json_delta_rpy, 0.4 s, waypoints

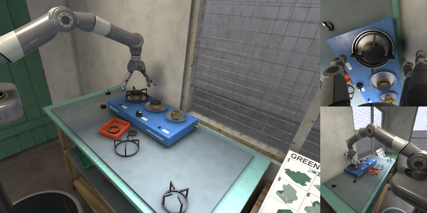R 784 42 1033, 1 0 -100, 98 -19 1, 152, tips 0 -89 176, 30 117 164, 0 86 178, -30 118 162. Base. Camera 193 -949 1515, 55 68 -48, 79 -61 5

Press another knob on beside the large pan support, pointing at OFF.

{"arm": {"position": {"x": 0.1, "y": -0.8, "z": 5.4}, "rotation": {"roll": 0.0, "pitch": 0.1, "yaw": 0.0}, "thumb": {"thumb_x": 0.0, "thumb_y": 0.9, "thumb_z": 0.6}, "index": {"index_x": 0.0, "index_y": 9.1, "index_z": -8.1}, "middle": {"middle_x": 0.0, "middle_y": 0.5, "middle_z": 0.1}, "ring": {"ring_x": 0.0, "ring_y": 6.3, "ring_z": -5.2}}, "base": {"forward": 0.0, "left": 0.0, "turn_left": 0.1}}
